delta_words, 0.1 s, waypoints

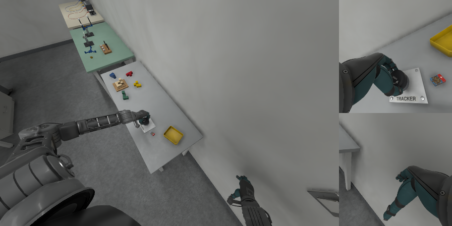R 365 753 -27, -1 100 0, 60 1 80, 96, tips 15 -12 123, 21 106 124, 4 106 125, -13 107 122. L -196 804 416, -1 100 0, -57 -1 -82, 50, tips 14 -15 124, 25 -79 125, 6 -79 125, -10 -42 56. Base. Head 37 59. Camera 875, 0 86 52, 100 0 0

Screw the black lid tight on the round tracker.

R right 2 up 1 near 2 tipright 1 L right 1 down 2 near 1 tipnear 1 cw 11 close 14t506464490i498519496m500520494r500499499 B500500500 E499500
